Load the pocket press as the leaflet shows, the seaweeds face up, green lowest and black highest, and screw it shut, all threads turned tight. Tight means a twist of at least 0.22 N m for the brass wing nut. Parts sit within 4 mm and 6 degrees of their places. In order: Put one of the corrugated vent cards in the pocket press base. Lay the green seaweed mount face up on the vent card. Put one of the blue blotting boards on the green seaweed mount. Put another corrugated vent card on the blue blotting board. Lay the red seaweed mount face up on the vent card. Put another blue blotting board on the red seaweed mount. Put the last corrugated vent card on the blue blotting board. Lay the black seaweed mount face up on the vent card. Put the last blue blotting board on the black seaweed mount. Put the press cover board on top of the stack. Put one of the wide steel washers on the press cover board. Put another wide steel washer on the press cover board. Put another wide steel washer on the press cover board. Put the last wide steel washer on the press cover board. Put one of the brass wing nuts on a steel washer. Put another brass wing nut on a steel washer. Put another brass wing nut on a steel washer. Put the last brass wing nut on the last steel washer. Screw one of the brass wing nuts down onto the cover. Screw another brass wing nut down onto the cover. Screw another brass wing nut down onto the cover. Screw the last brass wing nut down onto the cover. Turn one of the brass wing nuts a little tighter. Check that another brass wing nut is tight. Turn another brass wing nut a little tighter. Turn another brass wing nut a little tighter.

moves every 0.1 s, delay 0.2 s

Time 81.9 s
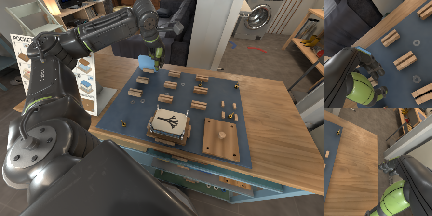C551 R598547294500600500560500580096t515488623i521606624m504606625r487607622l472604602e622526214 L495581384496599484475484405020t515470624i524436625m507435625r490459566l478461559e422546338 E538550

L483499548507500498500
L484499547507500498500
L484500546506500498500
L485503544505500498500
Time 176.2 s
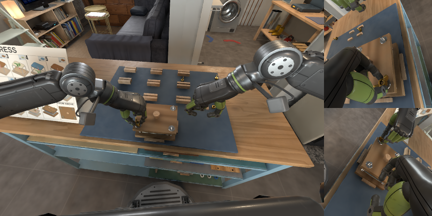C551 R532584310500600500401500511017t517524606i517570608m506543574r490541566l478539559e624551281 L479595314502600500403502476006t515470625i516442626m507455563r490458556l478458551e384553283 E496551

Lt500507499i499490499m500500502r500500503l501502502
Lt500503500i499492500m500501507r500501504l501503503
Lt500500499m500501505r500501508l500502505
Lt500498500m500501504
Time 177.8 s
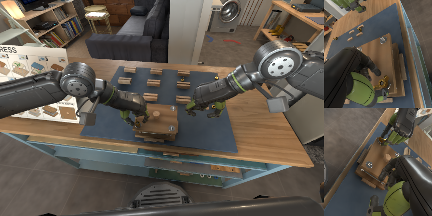C551 R532584310500600500401500511023t518521612i516575615m506543574r490541566l478539559e624551281 L479595314502600500403502476015t515474624i515432626m506457574r490460566l478461559e384553283 E496551

Rt498486499i501508498
Rt499494498
Rt498498499
hold
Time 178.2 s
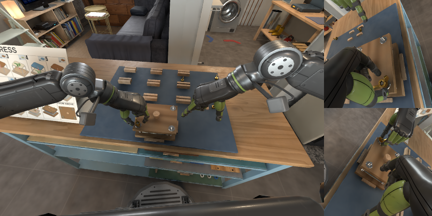C551 R532584310500600500401500511069t517490624i515605624m506543574r490541566l478539559e624551281 L479595314502600500403502476015t515474624i515432626m506457574r490460566l478461559e384553283 E496551

hold
hold
R500496507500502500500t500518501i500489500 L500489499
R499495518500505500500 L498480500
R499499531500507500500t500515501 L488478503500497500500
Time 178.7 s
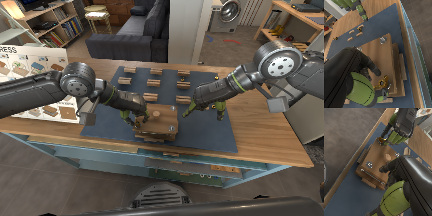C551 R532584310500600500401500511069t515488623i515601625m506543574r490541566l478539559e624551281 L479595314502600500403502476015t515474624i515432626m506457574r490460566l478461559e384553283 E496551

R499505541500507500500t500514500i500491499 L475481507500494501500
R498508546501507500500t500515500i500488500 L463484510500491501500e482490474
R498509548501508500500t500514500i500487500 L457487512500490501500
R498509548501508500500t500511500i500488500 L463491510500491501500
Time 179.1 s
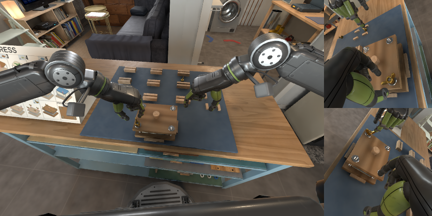C551 R532584323500600500402500520043t515507624i515589625m506543574r490541566l478539559e620552286 L474587316501600501404501472015t515474624i515432626m506457574r490460566l478461559e382550280 E496551

R498509548501508500500t500508500i500488500e484501519 L475494506500494501500
R499509549501508500500t500501500i500496500m500500499r500500499 L488497503
R500509549501508500500t500501500i500497500m500500501 L497498501500499500500
R499509548501509501500i500498500m499500500
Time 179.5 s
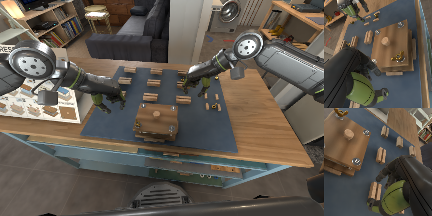C551 R531589347500600500405500532018t515524624i515571625m506543574r490541566l478539559e612553297 L458583320500600501408500460015t515474624i515432626m506457574r490460566l478461559e375548269 E496551

R499509548501509501500t500506499i500493499m500500498r500500498l501500498
R498509548501509500500t500501500i500499500m500501500r500500501l501500500
R498509548501509500500t500506499i500495499m500500499r500500499l500500499e471499521
R499509548501509500500t500501500i500499500m500500502r500500501l500500501
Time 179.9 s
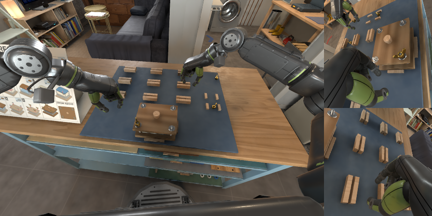C551 R531592365499600500410499543016t515525624i515568625m506543573r490541565l478539559e605555303 L458582320500600501409501459015t515474624i515432626m506457574r490460566l478461559e375548269 E496551

R499508548501508500500t500505499i500494499m500500499r500500498l500500499
R499509543501507500500t500498501i500502501m500500501r500500501l500500501
R499511537501507500500
R500513522
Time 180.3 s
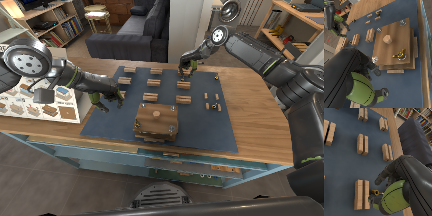C551 R530598388499600500416499555009t515529624i516564625m506543573r490540565l479539558e587556313 L458583320500600501409500459015t515474624i515432626m506457574r490460566l478461559e375548269 E496551

R500515508502502500500
R501509501t500499500
hold
R500499499
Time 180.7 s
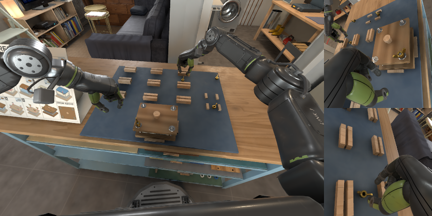C551 R530603396499600500419499559014t515526625i516567626m506543574r490540566l478539560e581558315 L458583320500600501409501459015t515474624i515432626m506457574r490460566l478461559e376548269 E496551

hold
hold
hold
hold
